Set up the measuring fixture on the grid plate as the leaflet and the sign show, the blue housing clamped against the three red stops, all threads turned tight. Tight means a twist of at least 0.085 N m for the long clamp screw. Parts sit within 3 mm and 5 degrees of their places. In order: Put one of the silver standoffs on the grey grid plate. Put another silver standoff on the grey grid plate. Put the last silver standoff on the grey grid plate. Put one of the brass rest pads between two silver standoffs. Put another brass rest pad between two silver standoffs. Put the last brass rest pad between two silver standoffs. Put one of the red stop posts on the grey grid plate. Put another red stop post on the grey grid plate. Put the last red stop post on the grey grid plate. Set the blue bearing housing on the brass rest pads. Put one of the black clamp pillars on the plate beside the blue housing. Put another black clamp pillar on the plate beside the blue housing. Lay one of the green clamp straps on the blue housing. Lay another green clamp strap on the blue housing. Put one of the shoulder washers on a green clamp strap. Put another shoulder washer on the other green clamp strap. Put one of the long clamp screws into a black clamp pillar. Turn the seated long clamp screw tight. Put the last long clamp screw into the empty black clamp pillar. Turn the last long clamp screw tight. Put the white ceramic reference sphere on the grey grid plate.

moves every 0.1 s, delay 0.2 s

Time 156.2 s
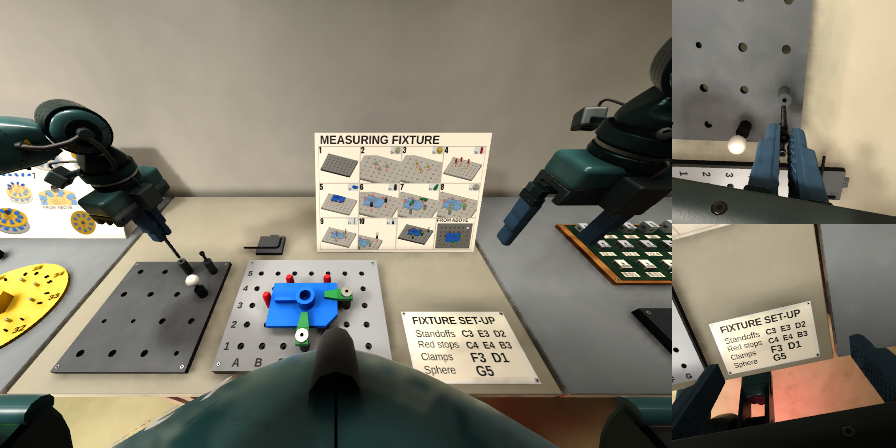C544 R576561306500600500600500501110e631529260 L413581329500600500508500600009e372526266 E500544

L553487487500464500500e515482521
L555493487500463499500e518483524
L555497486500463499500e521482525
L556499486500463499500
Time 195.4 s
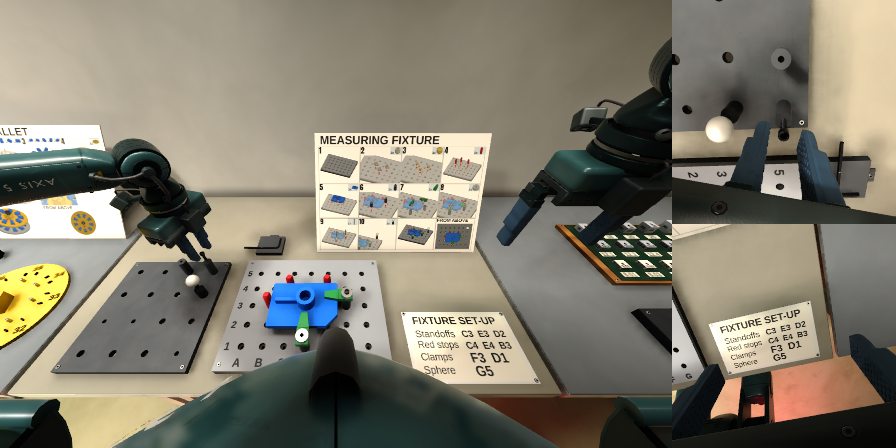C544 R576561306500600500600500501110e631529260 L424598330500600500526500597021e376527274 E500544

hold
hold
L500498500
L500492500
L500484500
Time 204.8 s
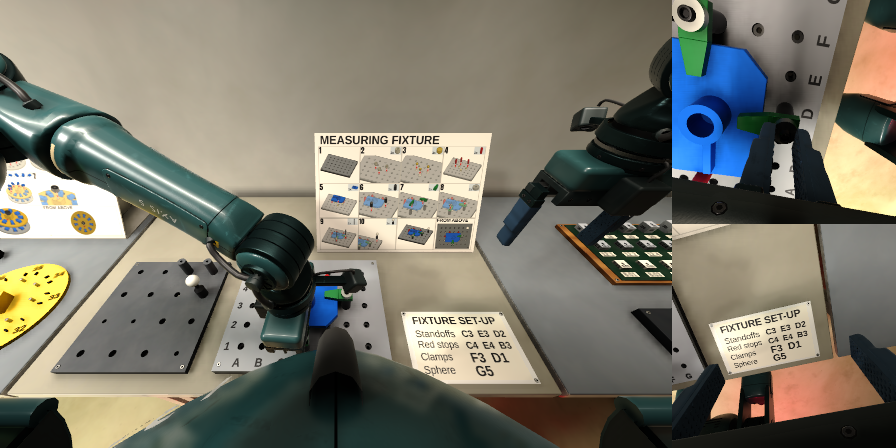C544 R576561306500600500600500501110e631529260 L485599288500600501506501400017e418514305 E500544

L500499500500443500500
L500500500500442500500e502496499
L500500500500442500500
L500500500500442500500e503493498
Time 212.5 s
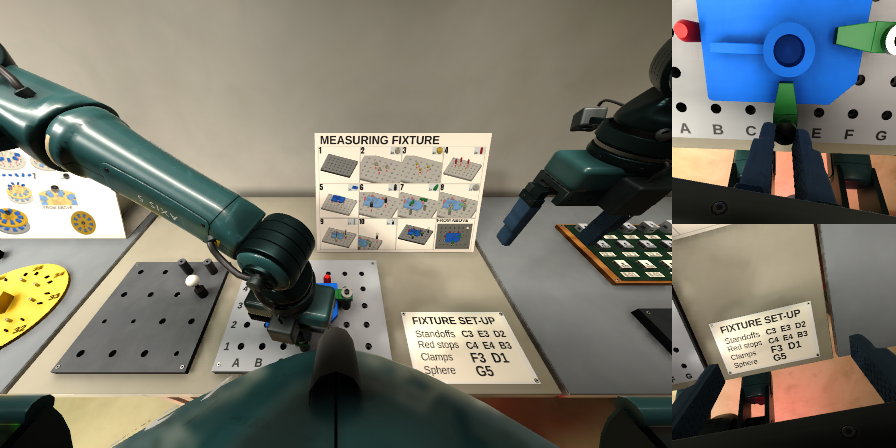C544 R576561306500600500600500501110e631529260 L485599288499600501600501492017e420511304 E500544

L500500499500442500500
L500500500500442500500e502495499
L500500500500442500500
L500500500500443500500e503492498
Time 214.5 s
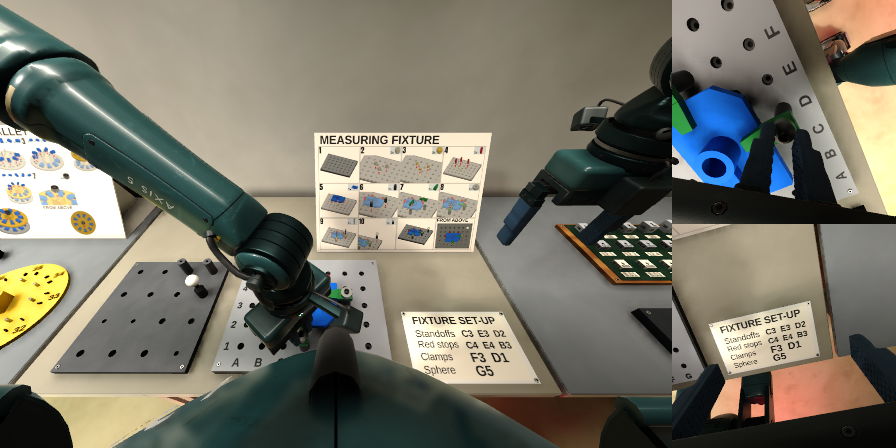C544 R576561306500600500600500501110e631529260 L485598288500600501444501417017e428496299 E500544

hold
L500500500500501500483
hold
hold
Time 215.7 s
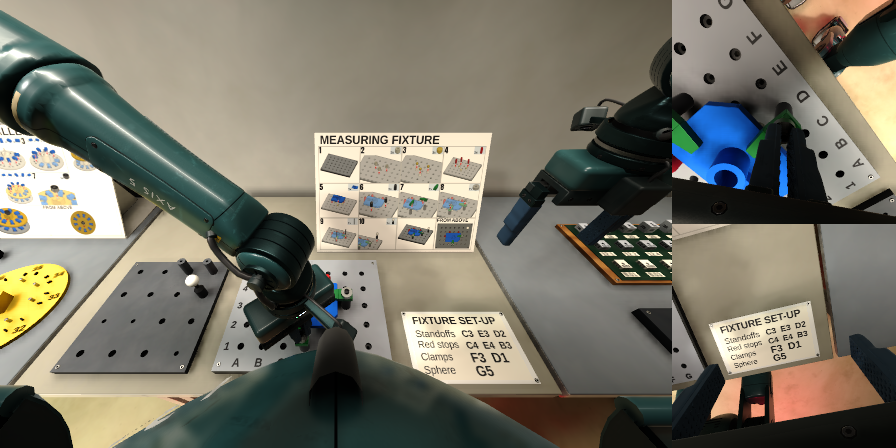C544 R576561306500600500600500501110e631529260 L485598288500600501415500447008e426498300 E500544

L500500500500558500500e496507503
L500500500500558500500
L500500500500558500500
L499500500500558500500e496506502
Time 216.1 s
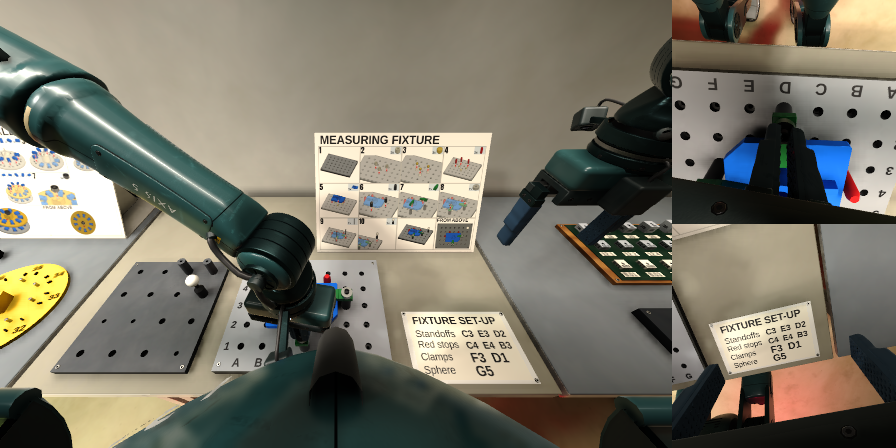C544 R576561306500600500600500501110e631529260 L485598288500600501404500528008e424502302 E500544

L499500500500558500500
L499500500500558500500
L499500500500558500500e497505501
L499500500500558500500
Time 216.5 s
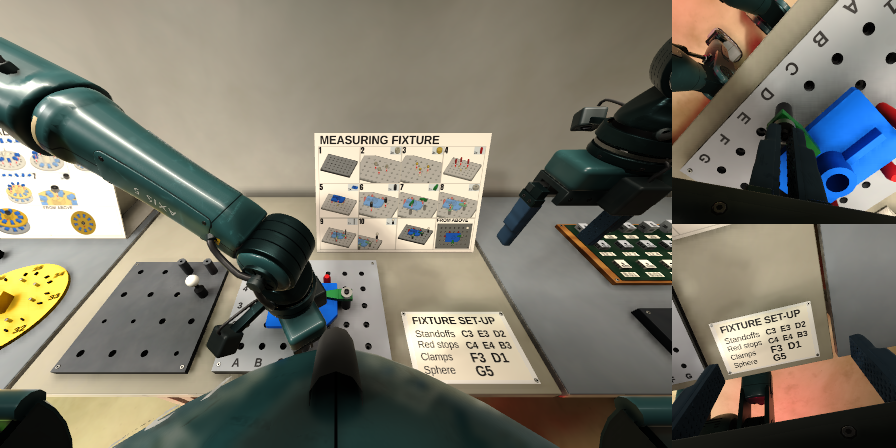C544 R576561306500600500600500501110e630529260 L485599288500600501457499590008e422505303 E500544

L499500500500557500500
L499500500500557500500e498505501
L499500500500558500500
L499500500500558500500
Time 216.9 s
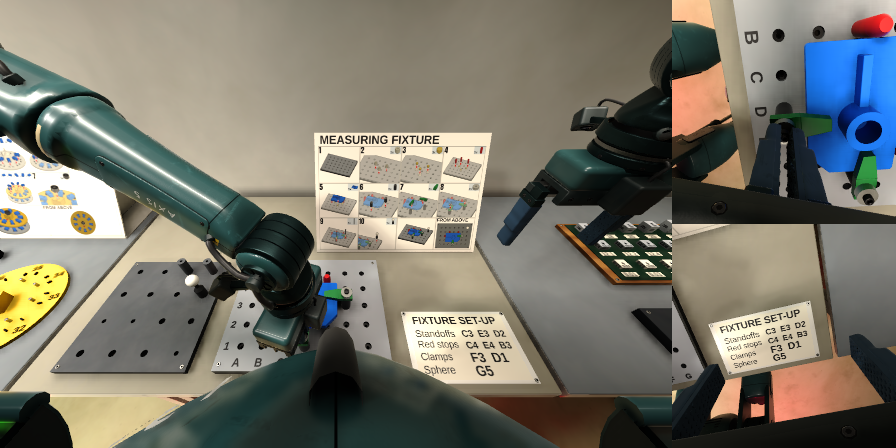C544 R576561306500600500600500501110e630529260 L485598288500600501539499592008e421508304 E500544

L499500501500559500500e499504501
L500500501500558500500
L500500501501558500500
L500500501501558500500e499503501
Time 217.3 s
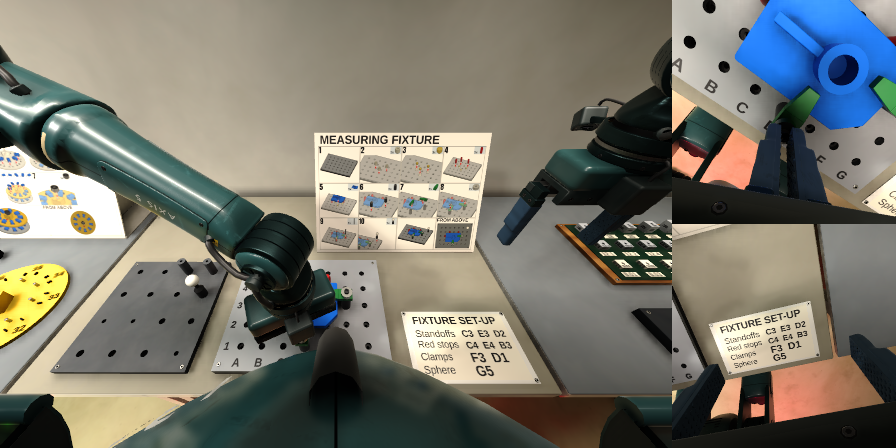C544 R576561306500600500600500501110e631529260 L485599288500600500595500532008e420510304 E500544

L500500501500557500500
L500500501500558500500
L500500501501558500500e500502500
L500500501501558500500
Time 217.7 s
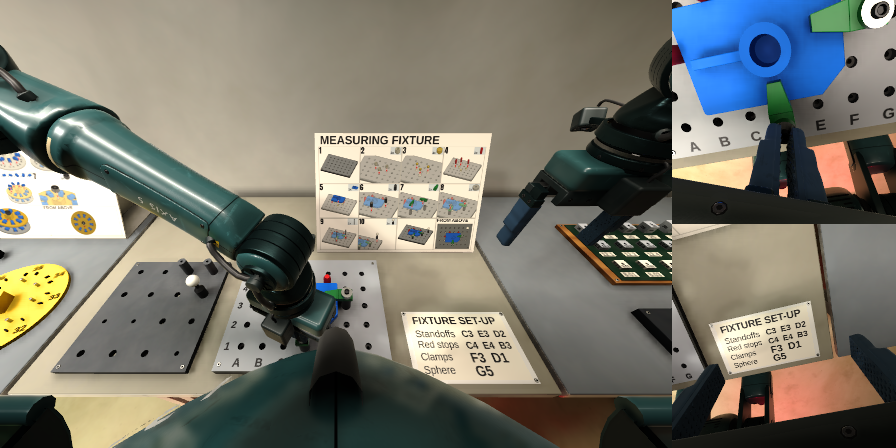C544 R576561306500600500600500501110e631529260 L485599288500600500587500451008e419512305 E500544

L500500501500558500500
L500500501500554500510e499502501
L500500500500534500509
L500500499500513500500
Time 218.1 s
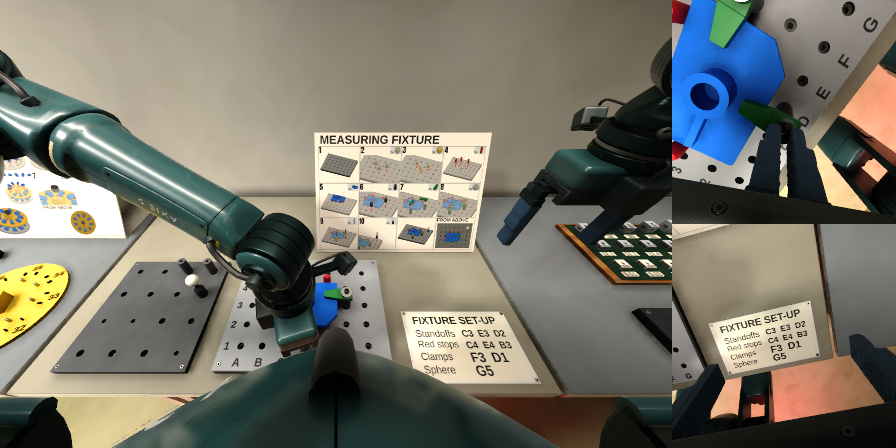C544 R576561306500600500600500501110e631529260 L485598288500600500521501402008e418514305 E500544

hold
L500500500500496500500
L500500500500477500500
L500500500500455500500
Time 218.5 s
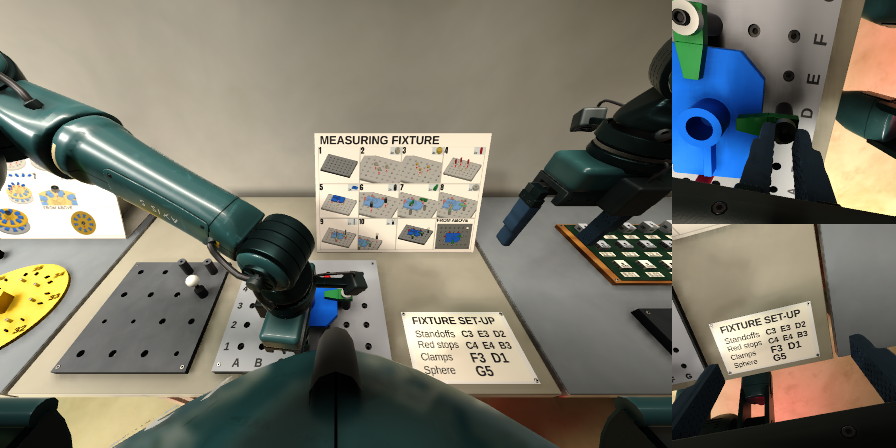C544 R576561306500600500600500501110e631529260 L485599288500600501490501400017e418514305 E500544

L500500500500444500500e503495498
L500500500500442500500
L500500500500442500500
L500500500500442500500
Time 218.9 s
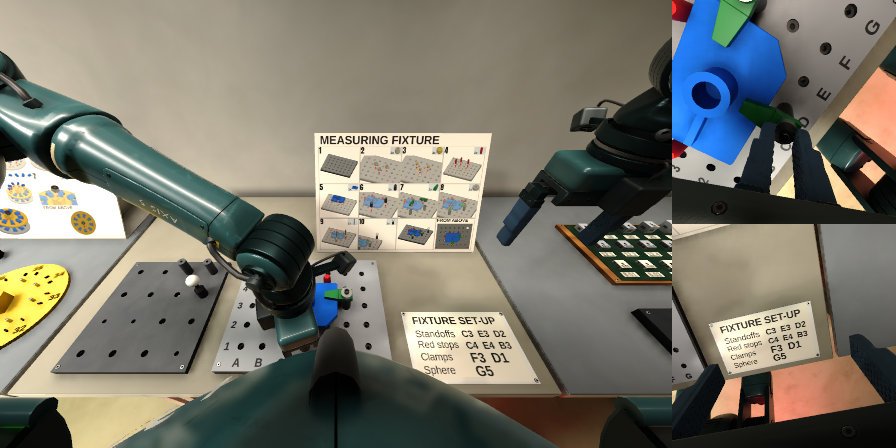C544 R576561306500600500600500501110e631529260 L485599288500600501542501409017e419513305 E500544

L500500500500442500500e502495499
L500500500500442500500
L500500500500442500500
L500500500500443500500e502494499
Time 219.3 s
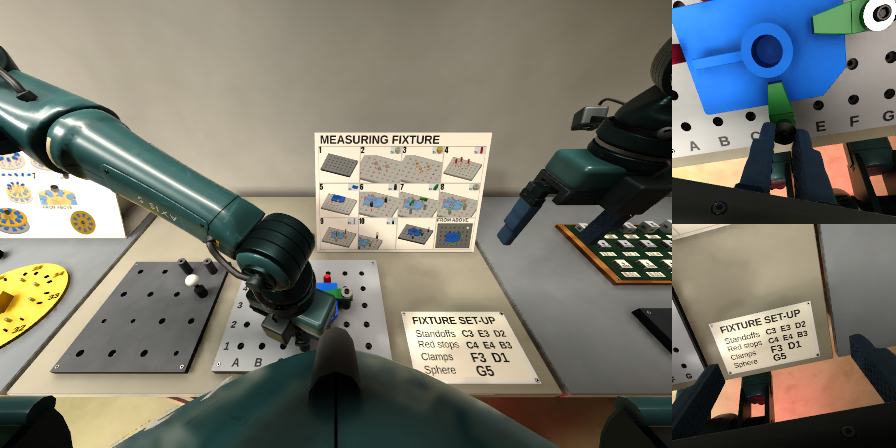C544 R576561306500600500600500501110e631529260 L485598288500600501596500471017e420511305 E500544

L500500500500443500500
L500500500500442500500
L500500500500442500500e502494498
L500500500500442500500
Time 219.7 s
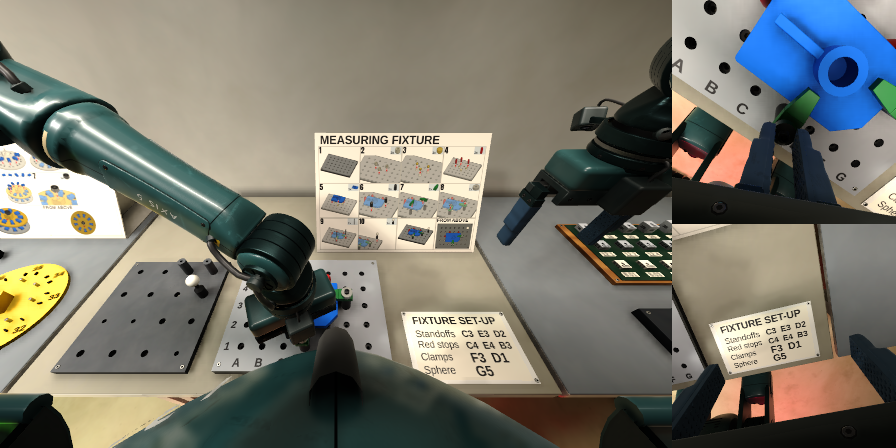C544 R576561306500600500600500501110e631529260 L485599288500600501585500552017e421509304 E500544

L501500500500442500500
L500500500500442500500e503493498
L500500500500442500500
L500499500500443500500
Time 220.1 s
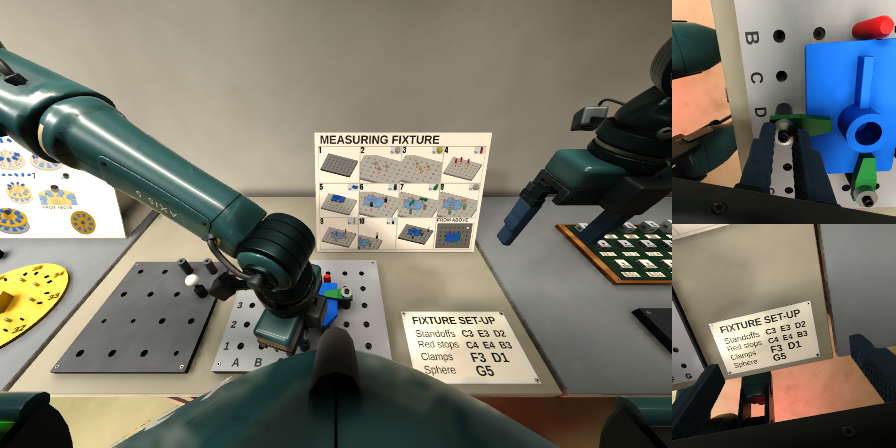C544 R576561306500600500600500501110e631529260 L485598288500600501518499598017e421507304 E500544

L500500500500442500500
L500500500500442500500e505492497
L500500499500442500500
L500500500500442500500
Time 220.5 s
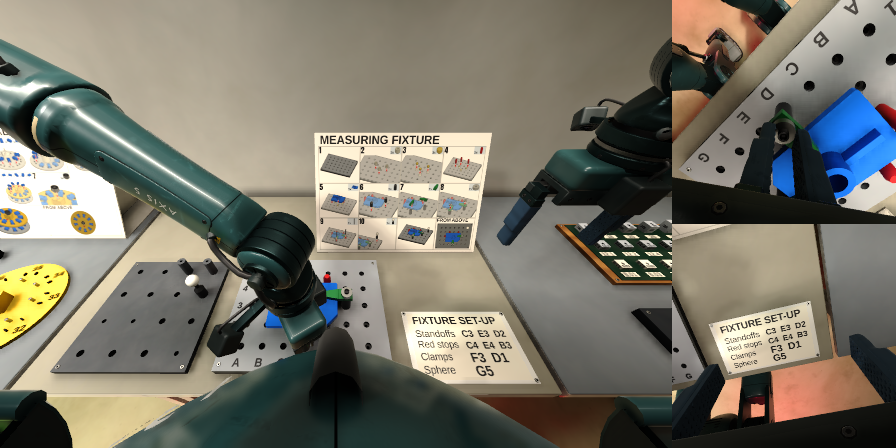C544 R576561306500600500600500501110e631529260 L485598288500600501438499578017e422505303 E500544

L500500500500442500500
L500500500500443501500e507490496
L500500500500442501500
L500500500500442500500
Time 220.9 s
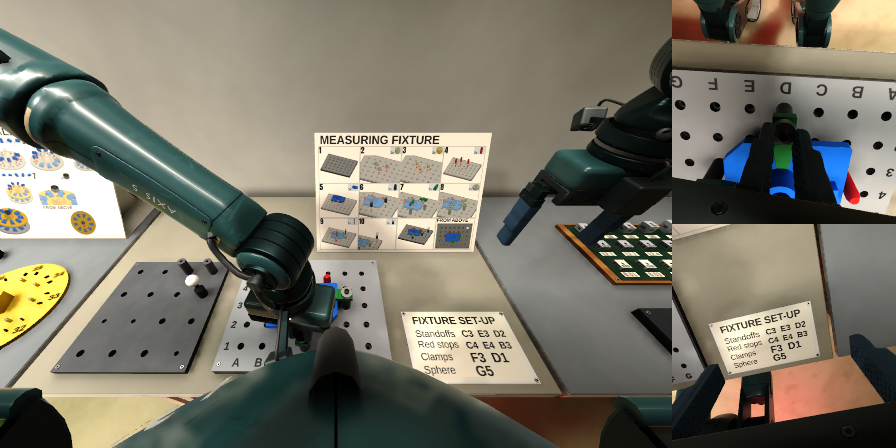C544 R576561306500600500600500501110e631529260 L485598288500600501400500496017e425501301 E500544

L500500500500442500500
L500500500500446500500
L500500500500466500500
L500500500500487500500
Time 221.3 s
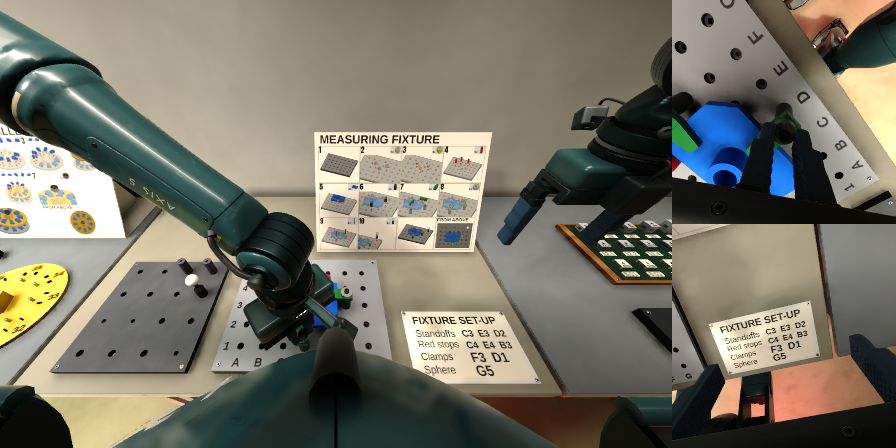C544 R576561306500600500600500501110e631529260 L485598288500600501429500429017e427498300 E500544

hold
hold
L500500500500500500483
hold
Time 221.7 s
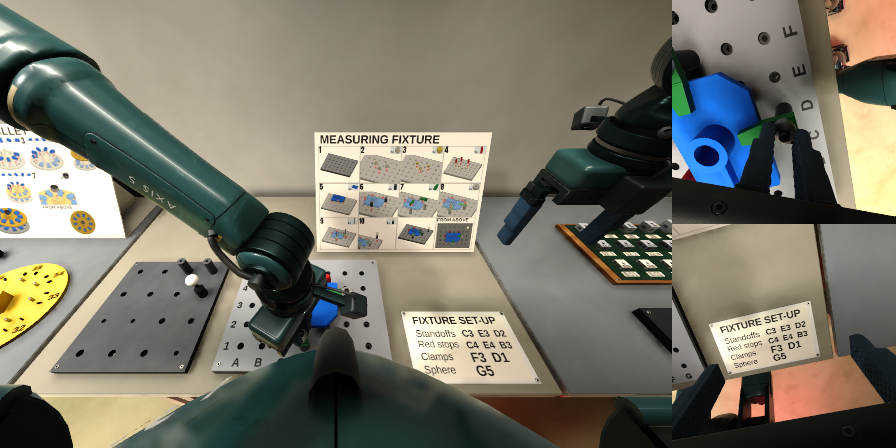C544 R576561306500600500600500501110e631529260 L485598288500600501454501411017e428496299 E500544

hold
hold
L500500500500504500500
L500500500500524500500e500501501
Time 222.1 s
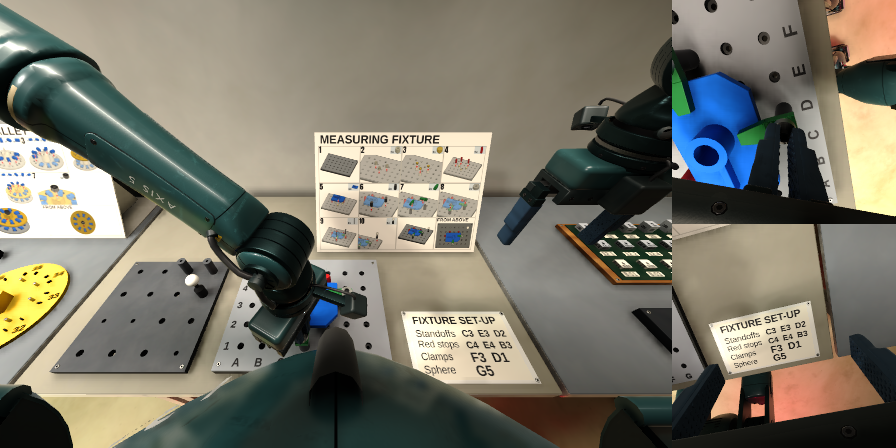C544 R576561306500600500600500501110e631529260 L485598288500600501454501411009e428496299 E500544

L500500500500545500500
L500500500500555500500
L500500500500557500500
L500500500500558500500e495508503
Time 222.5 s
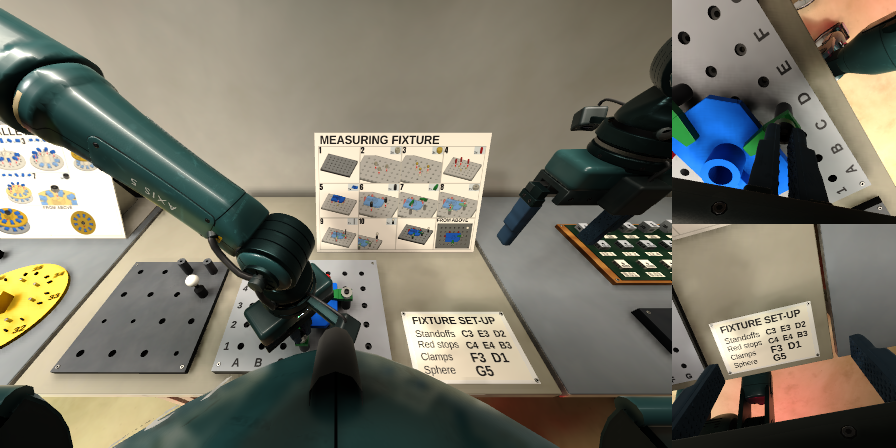C544 R576561306500600500600500501110e631529260 L485599288500600501421500439009e427498300 E500544

L500500500500558500500
L500500500500558500500
L500500500500558500500e496506503
L500500500500558500500
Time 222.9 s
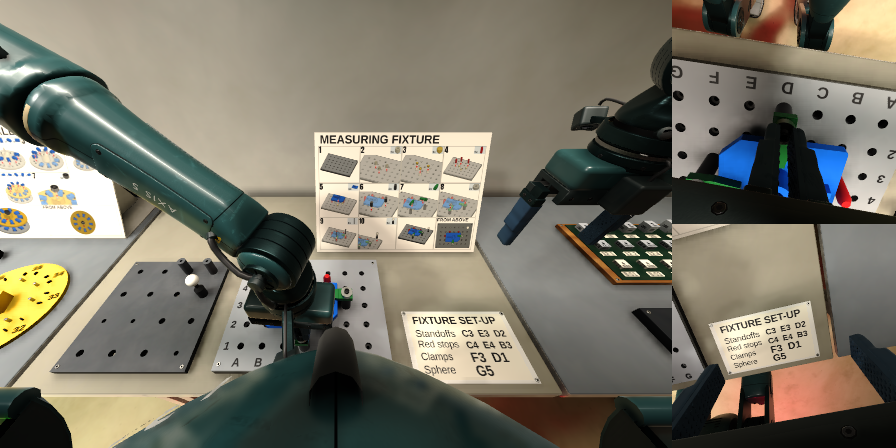C544 R576561306500600500600500501110e631529260 L485598288500600501402499518009e425501301 E500544

L500500500500558500500
L500500500500558500500e496506502
L500500500500557500500
L500500500500558500500
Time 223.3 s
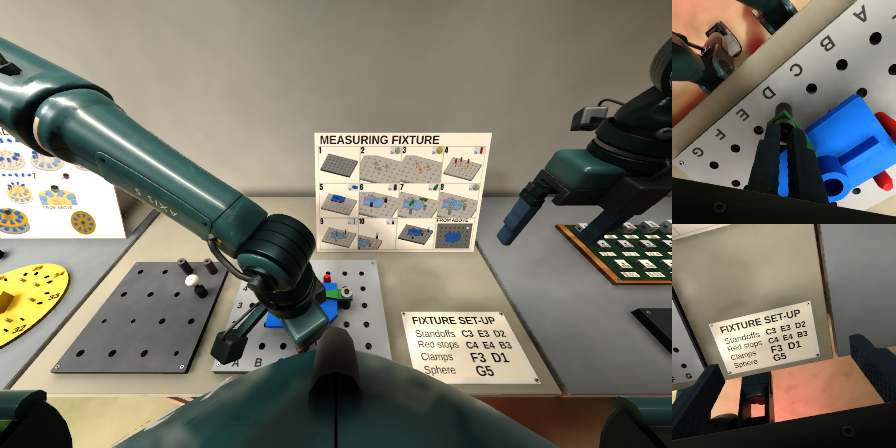C544 R576561306500600500600500501110e631529260 L485599288500600501448499585009e423505303 E500544

L500500500500558500500e497506502
L500500500500557500500
L500500501500558500500e497504501
L500500501500558500500
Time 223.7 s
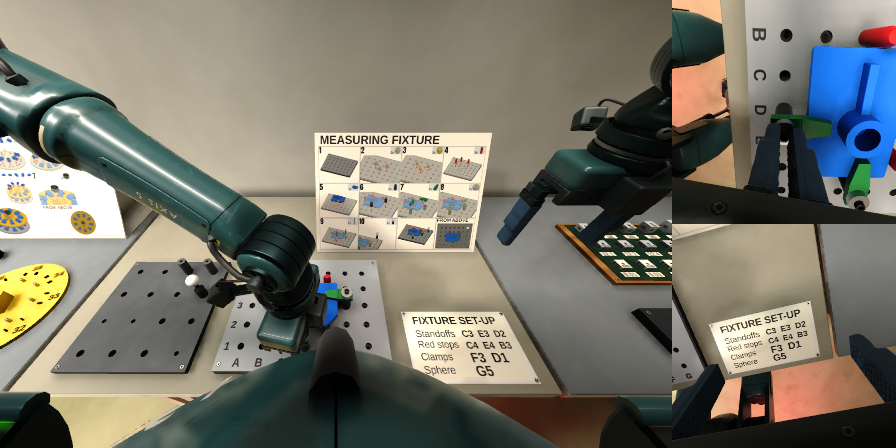C544 R576561306500600500600500501110e631529260 L485599288500600501529499596009e422508304 E500544

L500500501500558500500
L500500501500557500500e498504501
L500500501500558500500
L500499501500558500500
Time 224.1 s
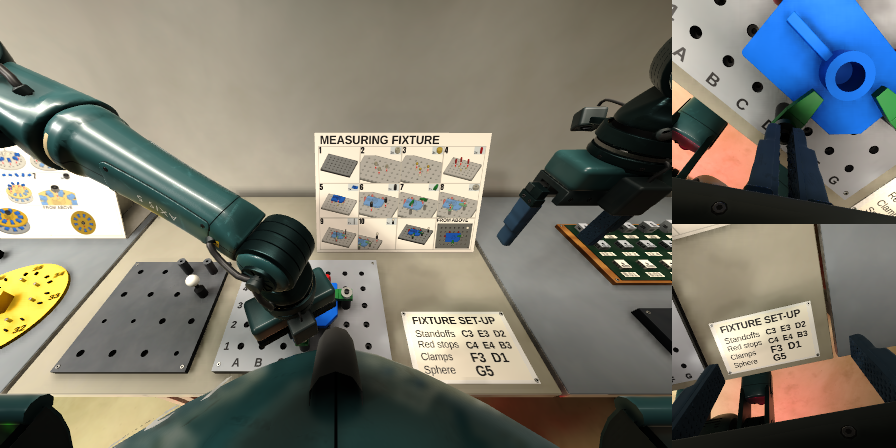C544 R576561306500600500600500501110e631529260 L485599288500600501591499542009e420510304 E500544

L500499501500557500500e499502500
L500499501500557500500
L500499501501558500500
L500499501501558500500e500503501
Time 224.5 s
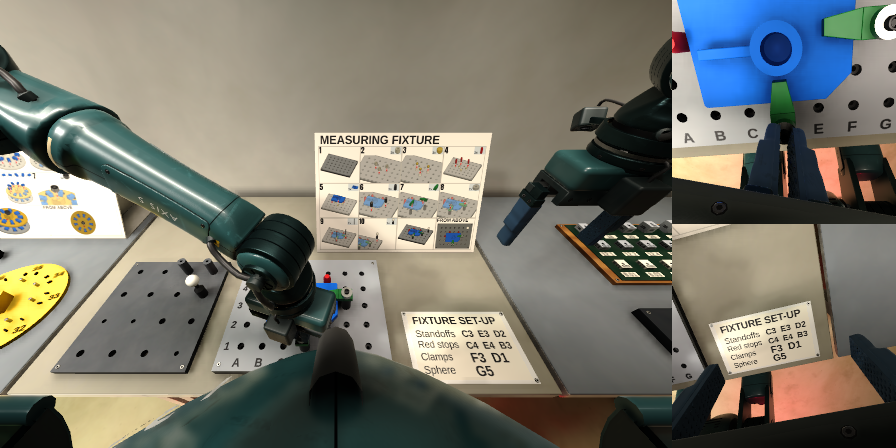C544 R576561306500600500600500501110e631529260 L485599288500600500592500461009e419512305 E500544

L501499501500558500500
L501499501500558500500e500501500
L501499501500554500510
L501499501501534499508
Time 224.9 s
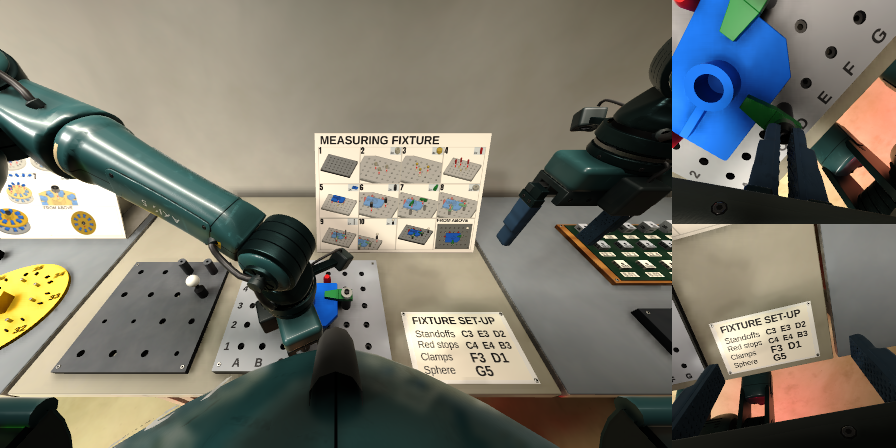C544 R576561306500600500600500501110e631529260 L485599288499600500531500405008e419514305 E500544

L500500500500513500500
hold
L500501499500496500500
L500500500500476500500
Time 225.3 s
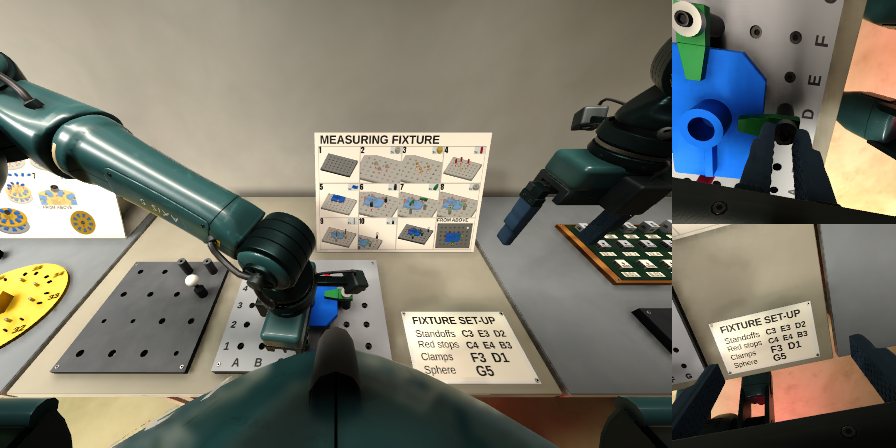C544 R576561306500600500600500501110e631529260 L485598288500600501491501400016e419514305 E500544

L499500500500455500500e501496499
L500500500500445500500
L500500499500443500500
L500500500500442500500e501495499
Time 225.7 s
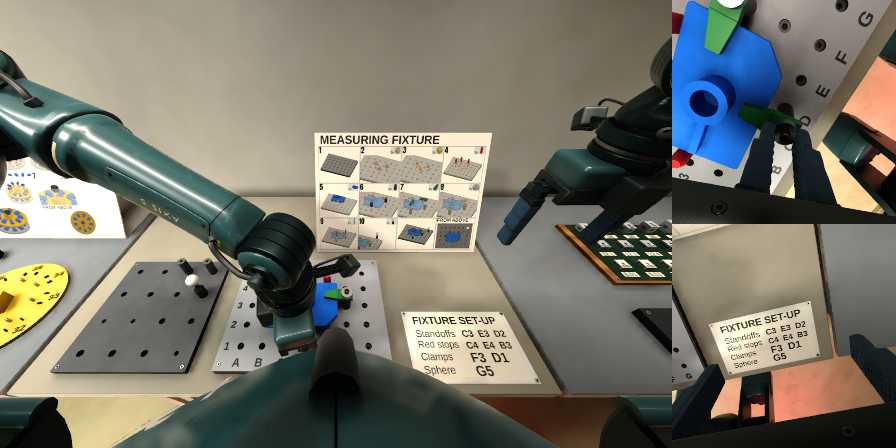C544 R576561306500600500600500501110e631529260 L485599288500600501533501406016e419514305 E500544

L500500500500442500500
L500500500500442500500
L500500500500442500500e501496499
L500500500500442500500
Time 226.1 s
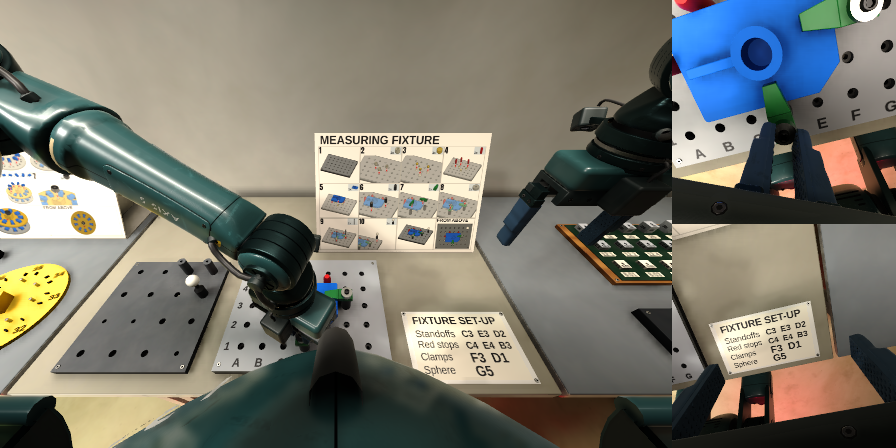C544 R576561306500600500600500501110e631529260 L485599288500600501592501462016e420512305 E500544

L500500500500442500500e502494498
L500500500500442500500
L500500500500442500500
L500500500500442500500e503493498
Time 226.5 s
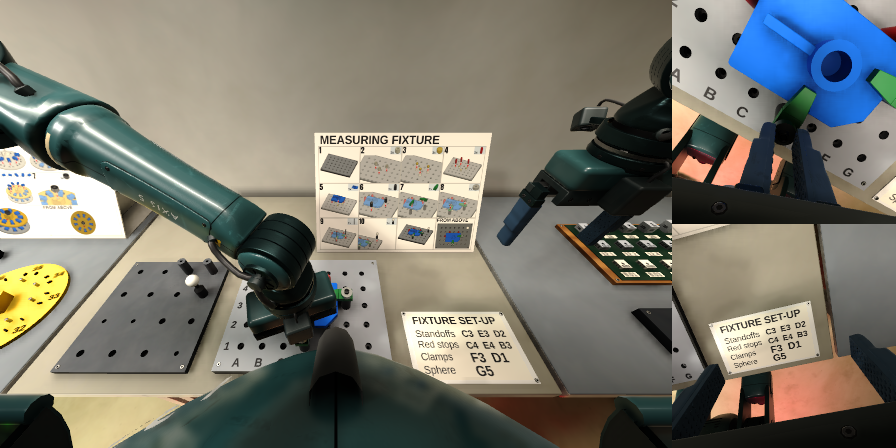C544 R576561306500600500600500501110e631529260 L485599288500600501590500544016e420510304 E500544

L500500500500443500500
L500500500500442500500
L500500500500442500500
L499500500500442500500e503493498
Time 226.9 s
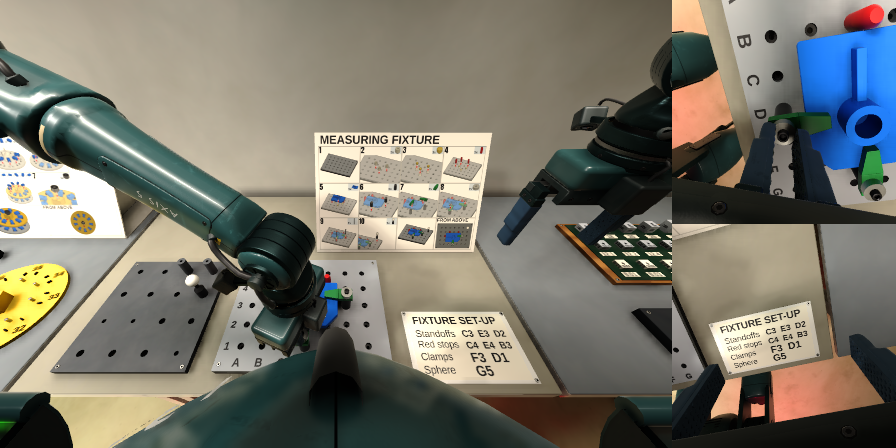C544 R576561306500600500600500501110e631529260 L485599288500600501527500596016e421508304 E500544

L500500500500443500500
L500500500500442500500
L500500500500442500500
L500500500500442500500e506491496
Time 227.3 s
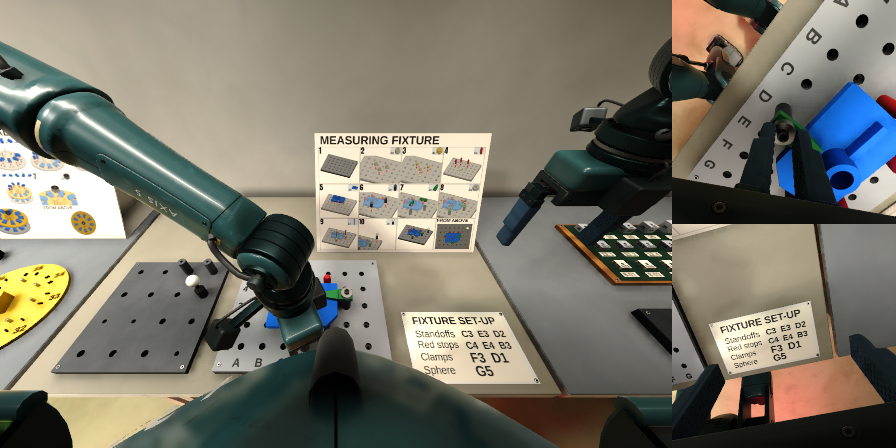C544 R576561306500600500600500501110e631529260 L485599288500600501438500578017e422506303 E500544

L500500500500443501500
L500500500500442501500
L500500500500442500500
L499500500500442500500
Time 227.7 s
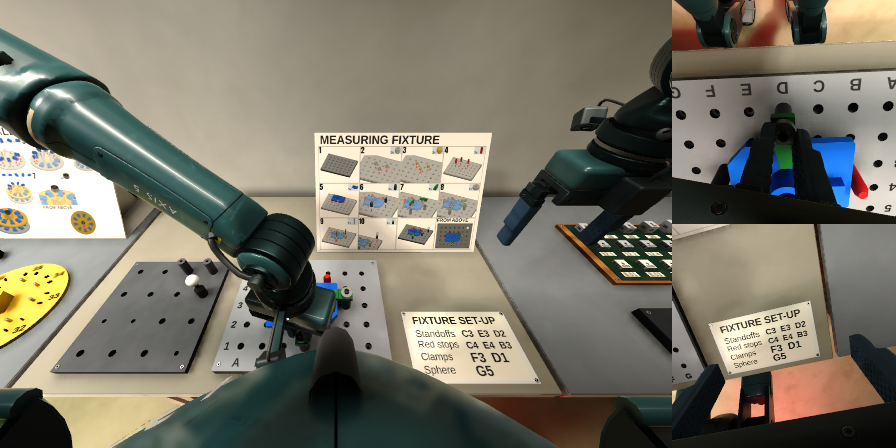C544 R576561306500600500600500501110e631529260 L485599288500600501401499516017e424503302 E500544

L499500499500442500500e506490496
L500500500500443500500
L500500500500446500500
L500500500500465500500
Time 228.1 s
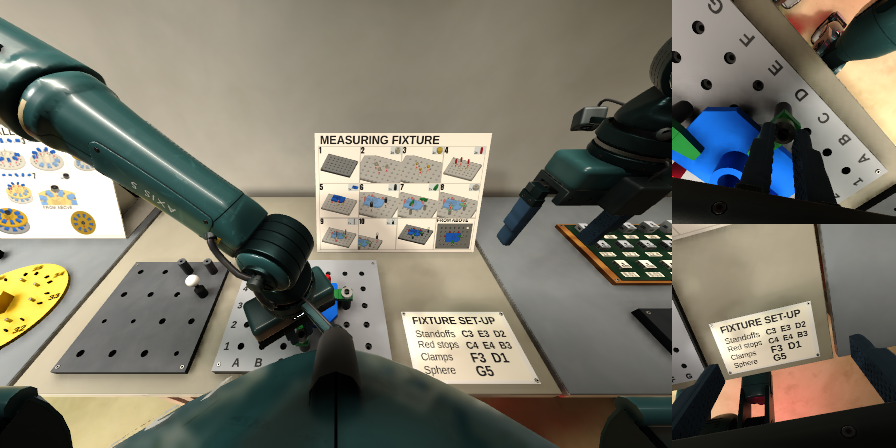C544 R576561306500600500600500501110e631529260 L485599288500600501422501437016e426500301 E500544

hold
hold
hold
L500500500500500500483
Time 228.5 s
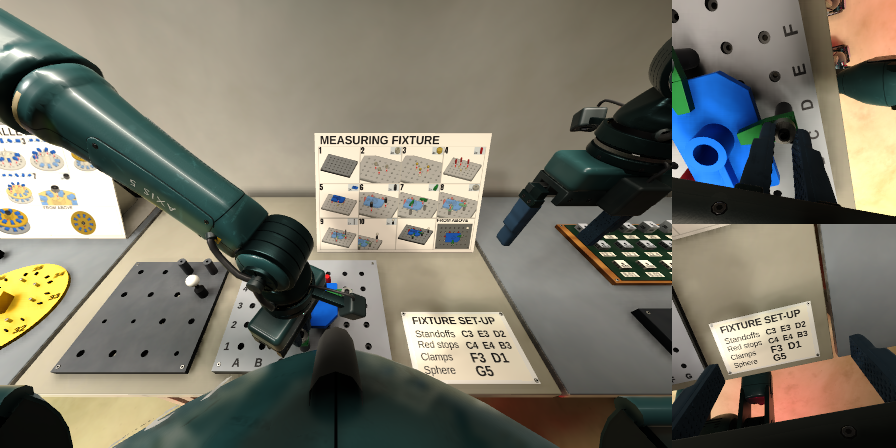C544 R576561306500600500600500501110e631529260 L485599288500600501454501411016e427497300 E500544

hold
hold
L500500500
L500500500500513500500
L500500500500536500500
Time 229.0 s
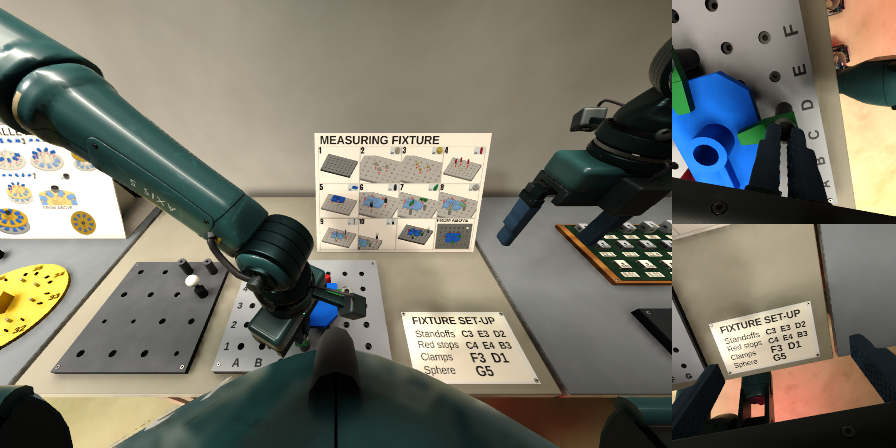C544 R576561306500600500600500501110e631529260 L485599288500600501454501411008e427498300 E500544

L500500500500552500500e496507503
L500500500500557500500
L500500500500559500500
L500500500500559500500e496506502
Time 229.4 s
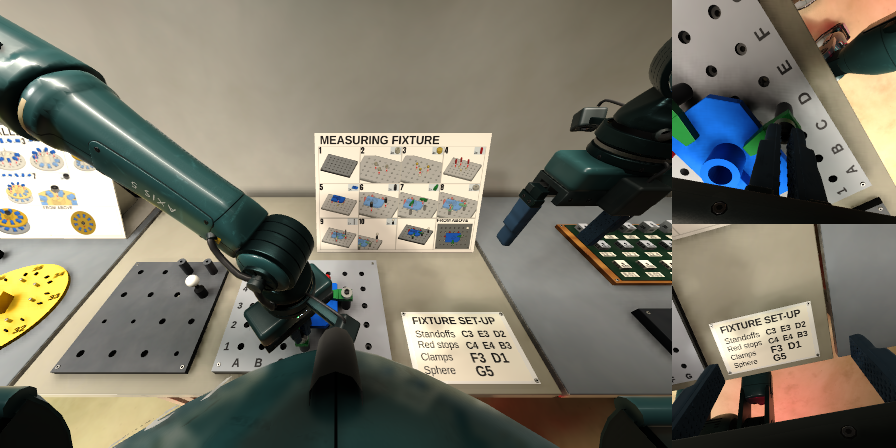C544 R576561306500600500600500501110e631529260 L485599288500600501421501439008e426500301 E500544

L500500500500558500500
L499500500500558500500
L499500500500559500500
L499500500500559500500e497506502
